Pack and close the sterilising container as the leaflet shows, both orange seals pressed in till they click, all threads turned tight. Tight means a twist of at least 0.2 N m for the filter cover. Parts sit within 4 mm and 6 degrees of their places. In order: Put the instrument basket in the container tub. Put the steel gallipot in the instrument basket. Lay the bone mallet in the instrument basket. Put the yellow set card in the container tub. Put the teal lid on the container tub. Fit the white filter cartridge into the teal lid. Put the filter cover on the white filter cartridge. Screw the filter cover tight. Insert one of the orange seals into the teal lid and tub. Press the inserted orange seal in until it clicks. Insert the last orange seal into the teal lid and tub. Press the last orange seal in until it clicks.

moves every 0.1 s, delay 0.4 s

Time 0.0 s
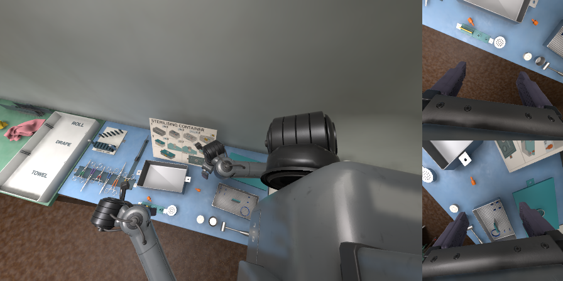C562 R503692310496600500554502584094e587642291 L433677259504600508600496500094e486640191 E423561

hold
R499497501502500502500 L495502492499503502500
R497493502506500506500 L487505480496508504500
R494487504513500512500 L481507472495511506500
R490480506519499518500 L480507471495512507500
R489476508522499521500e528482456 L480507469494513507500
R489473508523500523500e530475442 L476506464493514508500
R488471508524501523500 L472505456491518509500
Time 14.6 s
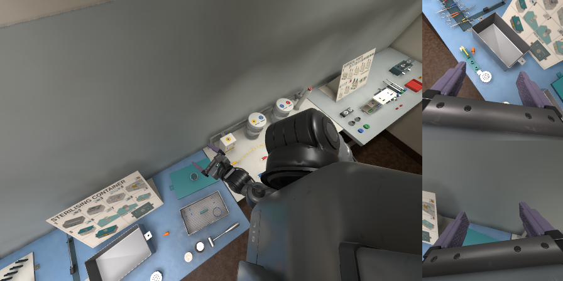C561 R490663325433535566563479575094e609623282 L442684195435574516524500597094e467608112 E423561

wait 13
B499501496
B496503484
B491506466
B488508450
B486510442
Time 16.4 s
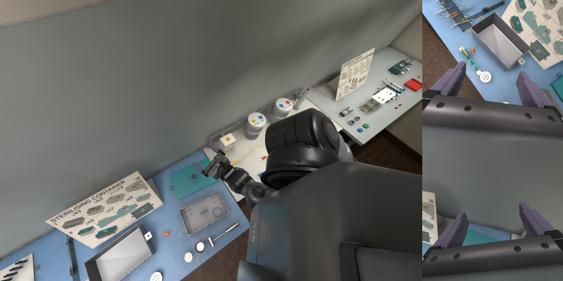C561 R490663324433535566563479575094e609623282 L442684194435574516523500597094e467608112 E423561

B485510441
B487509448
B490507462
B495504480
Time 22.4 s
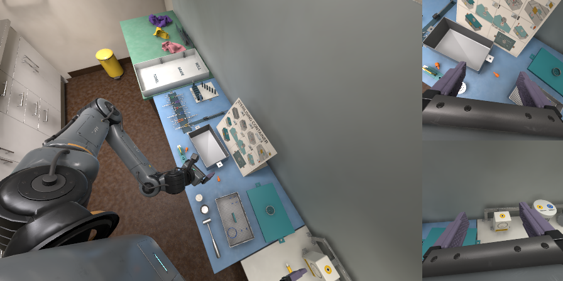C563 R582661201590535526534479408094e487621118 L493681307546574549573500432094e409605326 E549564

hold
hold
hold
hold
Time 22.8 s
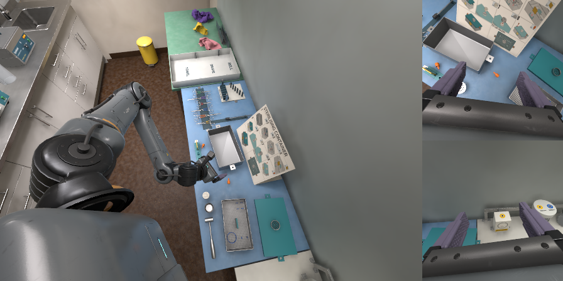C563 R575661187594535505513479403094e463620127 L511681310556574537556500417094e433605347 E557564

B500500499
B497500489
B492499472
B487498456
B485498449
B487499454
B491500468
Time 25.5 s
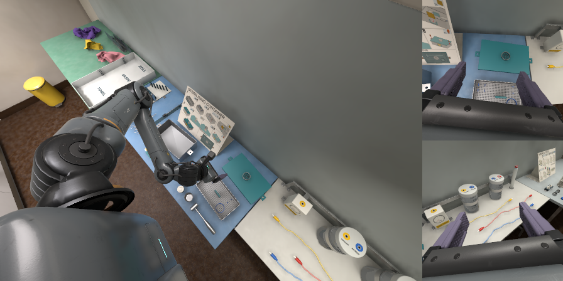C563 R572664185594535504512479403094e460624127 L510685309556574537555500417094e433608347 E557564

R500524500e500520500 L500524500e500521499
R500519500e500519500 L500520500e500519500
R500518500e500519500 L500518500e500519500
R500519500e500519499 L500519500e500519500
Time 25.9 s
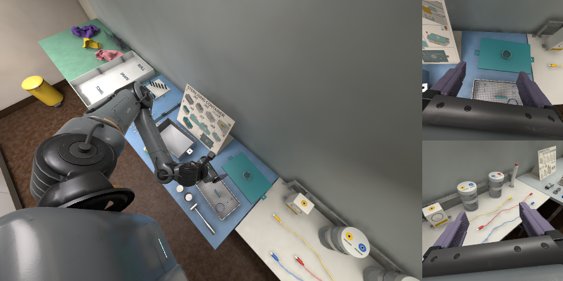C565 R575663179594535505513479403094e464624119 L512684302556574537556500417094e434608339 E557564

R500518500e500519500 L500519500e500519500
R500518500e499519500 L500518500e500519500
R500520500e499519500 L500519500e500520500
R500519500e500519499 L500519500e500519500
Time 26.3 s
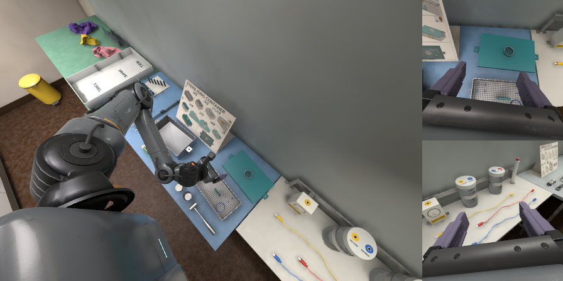C563 R571665182594535504512479403094e459623124 L509685306556574537555500416094e432608343 E557564

R500514500e499518499 L500515500e500518501
R500507500e499513499 L500507500e499512501
Re499505499
hold
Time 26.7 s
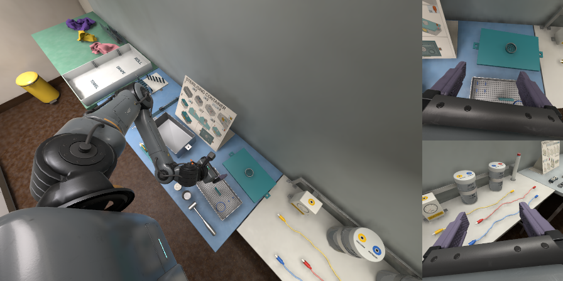C563 R572663184594535504512479403094e460622126 L510684308556574537555500416094e433607346 E557564

hold
hold
L502506494499507501500
L503511488499516503460
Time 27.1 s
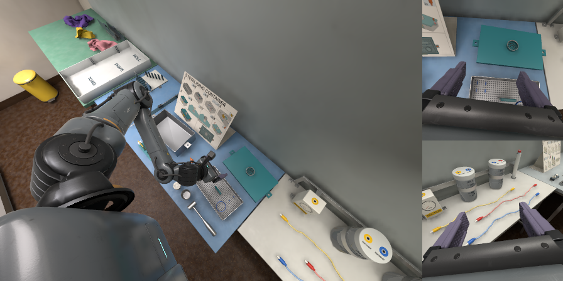C564 R570662181594535503511479403094e458622124 L510683306557574536554500416094e433607345 E557564

L502515485499523504460
L501518481498529506460
L500520478498534507500
L499521477498538508464e507482508
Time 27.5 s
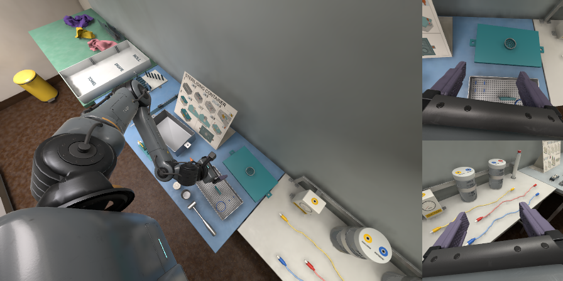C564 R571662181594535503511479403094e458622124 L511684304558575531547500412094e432605345 E557564

L498522477499541509500e518487507
L497522478501542510500e527492506
L496523480503542509500e535498503
L497524482504541508500e542501500
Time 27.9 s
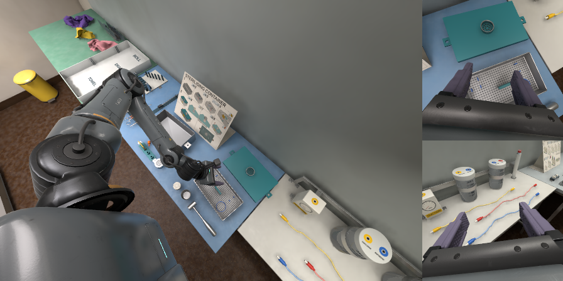C564 R571662181594535503511479403094e458622124 L512692295560580503504501400064e429597348 E557564

L497523486504535506500
L498520492503526504500
L498513496502516503500
L499505499
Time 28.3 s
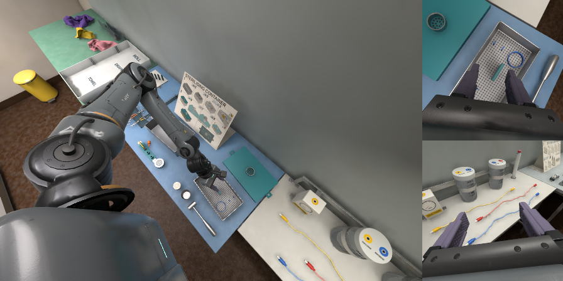C564 R570662181594535503511479403094e458622124 L510703286537588472438501421050e445594350 E557564

hold
hold
hold
L501508498
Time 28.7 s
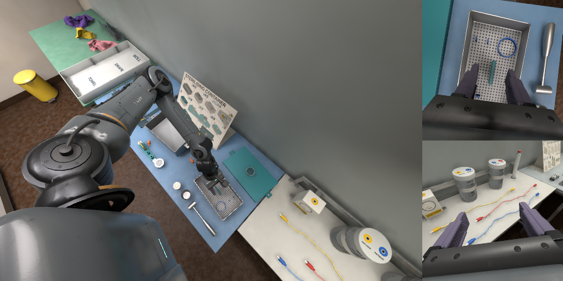C564 R571662181594535503511479403094e458622124 L510709283526591466420500440050e453596349 E557564

L501515497
L501516496
L502513498500500500460
L501509500500500500460
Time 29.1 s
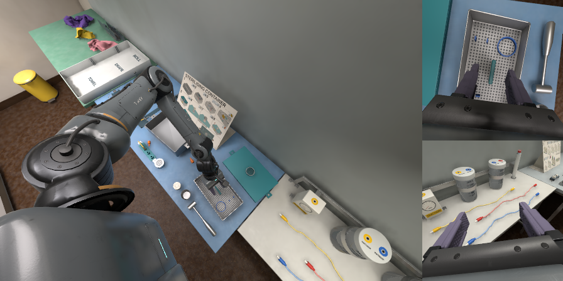C564 R571662181594535503511479403094e458622124 L510710283525591466420500440050e454596349 E557564

L500504500500500500460
L500501500
L500500500500500500460
L500500500500500500467
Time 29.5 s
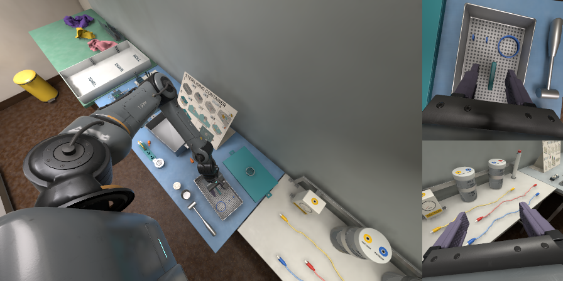C564 R571662181594535503511479403094e458622124 L510716282525591466420500440050e456600347 E557564

hold
hold
hold
hold
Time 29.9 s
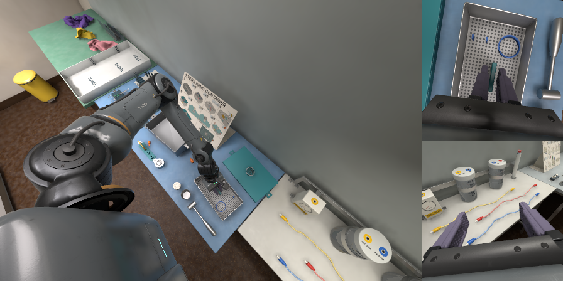C564 R571662181594535503511479403094e458622124 L510717282525591466420500440011e456601346 E557564

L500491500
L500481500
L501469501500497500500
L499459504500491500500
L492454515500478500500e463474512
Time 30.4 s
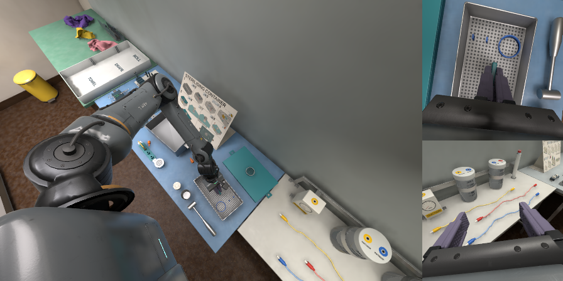C564 R571662181594535503511479403094e458622124 L510717282525591466420500440008e456601346 E557564

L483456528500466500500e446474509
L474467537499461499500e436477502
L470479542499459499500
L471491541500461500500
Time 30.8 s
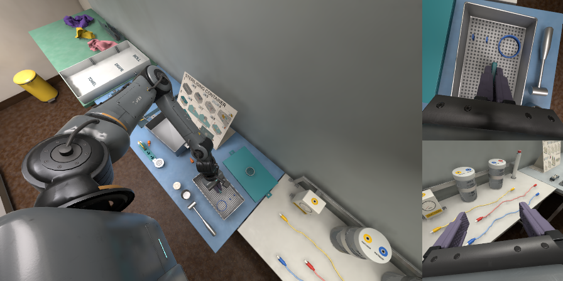C564 R571662181594535503511479403094e458622124 L509702284528591470427500431008e447591351 E557564

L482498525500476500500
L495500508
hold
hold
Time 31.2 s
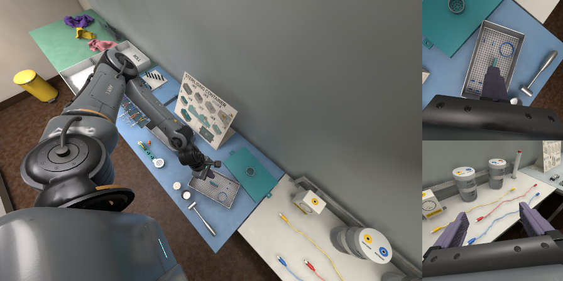C564 R570662181594535503511479403094e458622124 L498689300541591491479500402000e420582351 E557564

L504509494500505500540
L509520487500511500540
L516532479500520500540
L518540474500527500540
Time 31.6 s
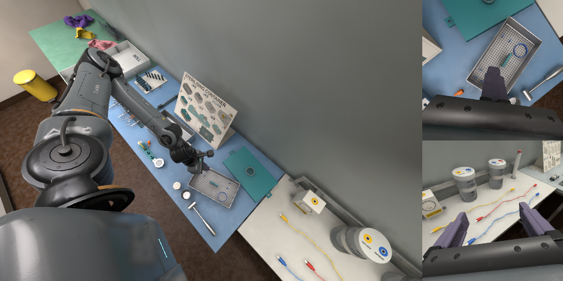C564 R571662181594535503511479403094e458622124 L496688304542590496492500400000e418582350 E557564

L516536478500523500540
L510526486501515500540
L504513494501507500528
L500504498500502500500
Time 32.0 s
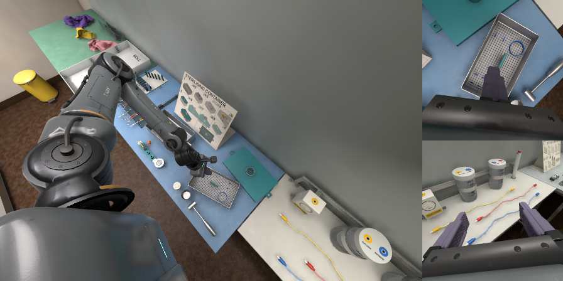C564 R570662181594535503511479403094e458622124 L501699298540591487470500405000e432590351 E557564

hold
hold
L502508500
L503516499e512508497
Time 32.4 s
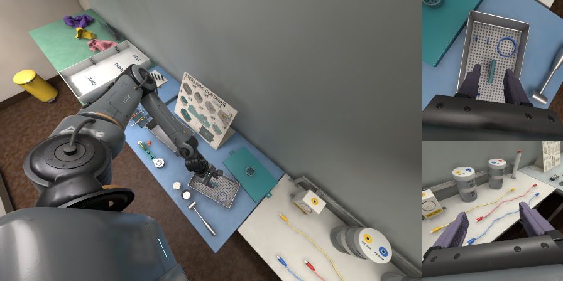C564 R571662181594535503511479403094e458622124 L504709292537591480452500412050e440595350 E557564

L503517498
L503514499500501500460
L501510499500500500460
L501504500500500500460
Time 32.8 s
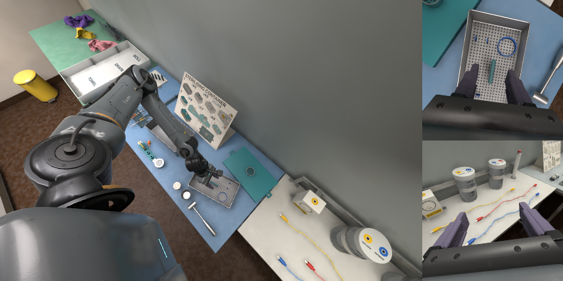C564 R570662181594535503511479403094e458622124 L505711292537591480452500412050e442597349 E557564

L500501500
hold
L500500500500500500461
hold
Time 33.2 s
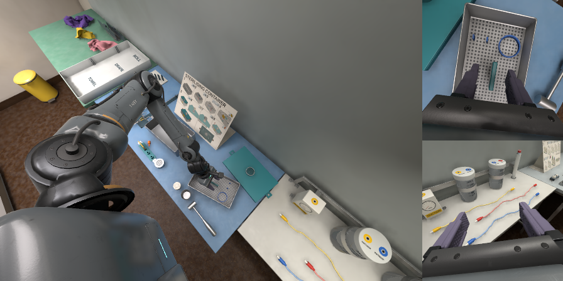C564 R571662181594535503511479403094e458622124 L506716291537591480452500412050e445600348 E557564

hold
hold
hold
hold
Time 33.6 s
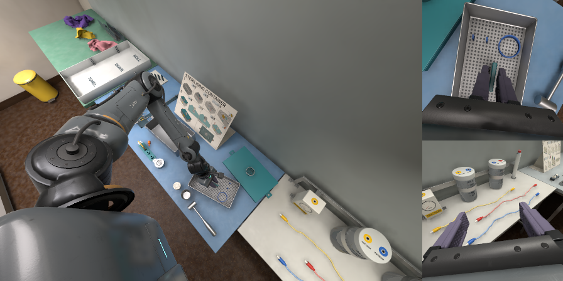C564 R571662181594535503511479403094e458622124 L506717291537591480451500413010e445600348 E557564

hold
L500491500
L499481500500499500500
L501470501500497500500
L498461504500493500500
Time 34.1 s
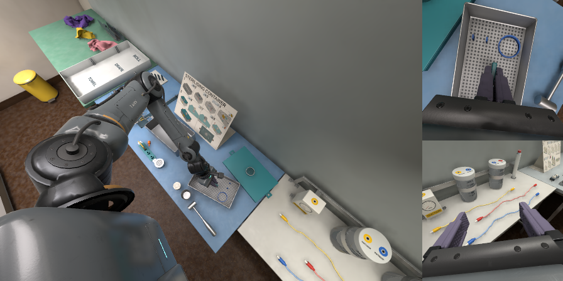C564 R571662181594535503511479403094e458622124 L506717291537591480451500413008e445600348 E557564

L492455514500480500500
L482455526499468500500
L474465536499463499500
L469477543500461499500
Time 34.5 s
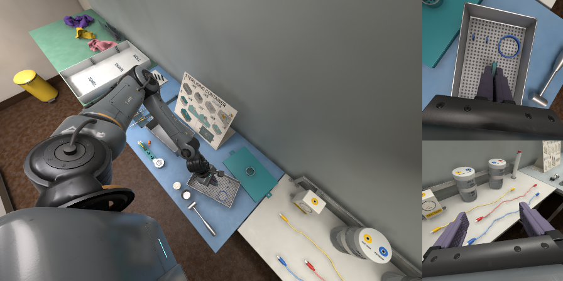C564 R571662181594535503511479403094e458622124 L505707292537591481455500411008e442596350 E557564

L467487544500460500500
L467492543500460500500
L467496543500460500500
L466499542500459500500
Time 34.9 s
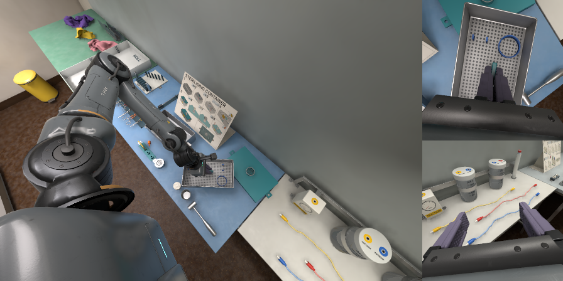C564 R571662181594535503511479403094e458622124 L495689307542591504510500400008e417583350 E557564

L466499541501459500500
L466499540501460500500
L466499540500460500500
L466499540500460500500
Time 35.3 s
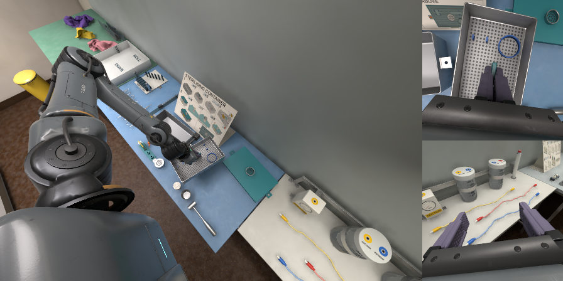C564 R570662181594535503511479403094e458622124 L480688326532591527566499425008e405577346 E557564

L465499540500460500500
L464499540501459501500
L462499541501459501500
L462501542500460500500
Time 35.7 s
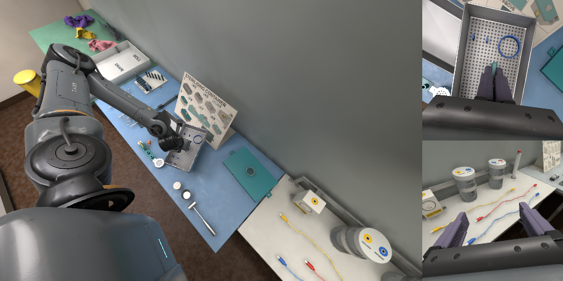C564 R571662181594535503511479403094e458622124 L465688344510591541598500478008e403575345 E557564

L460503542500462500500
L463506540501465501500
L473509529501473501500
L484510518500483500500e510503505
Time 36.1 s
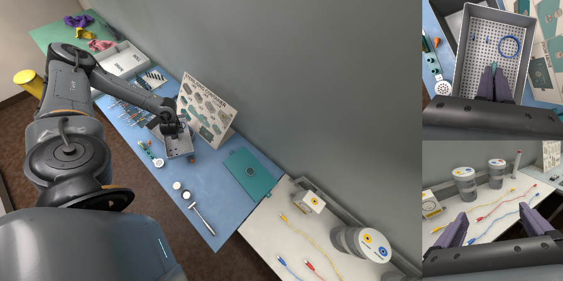C564 R571662181594535503511479403094e458622124 L449688362484591538592500539008e404575346 E557564

L492506508500492500500
hold
L500500499
hold
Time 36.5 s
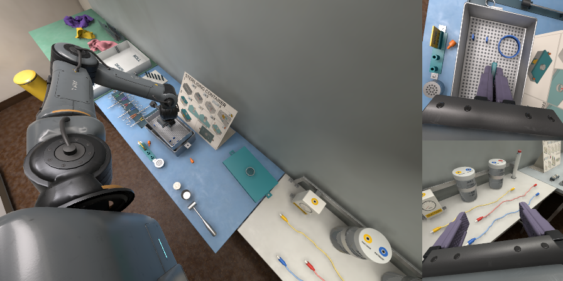C564 R571662181594535503511479403094e458622124 L436692375469591528568500574008e407576347 E557564

hold
hold
L500507501
L501518502
